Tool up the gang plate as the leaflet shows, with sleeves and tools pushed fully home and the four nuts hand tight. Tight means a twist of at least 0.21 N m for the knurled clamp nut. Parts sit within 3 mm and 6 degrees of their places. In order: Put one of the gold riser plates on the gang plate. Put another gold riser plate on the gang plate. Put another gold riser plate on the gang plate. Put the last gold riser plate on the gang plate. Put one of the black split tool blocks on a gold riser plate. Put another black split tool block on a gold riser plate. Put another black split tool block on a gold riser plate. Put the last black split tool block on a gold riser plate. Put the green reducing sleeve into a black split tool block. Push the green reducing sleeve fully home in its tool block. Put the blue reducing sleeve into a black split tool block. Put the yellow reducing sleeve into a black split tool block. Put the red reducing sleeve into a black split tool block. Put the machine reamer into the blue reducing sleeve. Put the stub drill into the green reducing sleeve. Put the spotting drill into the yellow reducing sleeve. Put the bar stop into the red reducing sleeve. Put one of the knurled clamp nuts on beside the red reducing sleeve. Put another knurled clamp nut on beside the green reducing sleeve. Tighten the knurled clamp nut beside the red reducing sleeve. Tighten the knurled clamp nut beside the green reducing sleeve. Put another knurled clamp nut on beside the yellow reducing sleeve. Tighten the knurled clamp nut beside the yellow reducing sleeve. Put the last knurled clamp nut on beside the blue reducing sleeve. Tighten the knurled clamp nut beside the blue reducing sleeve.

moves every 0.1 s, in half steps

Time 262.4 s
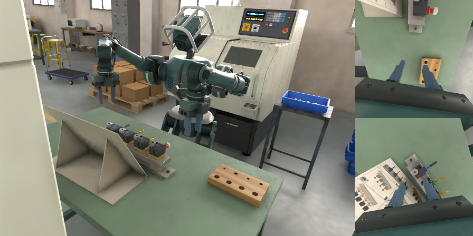C524 R424598508501600500583500555046e410545581 L519598441500600500571500571046e567566494

done
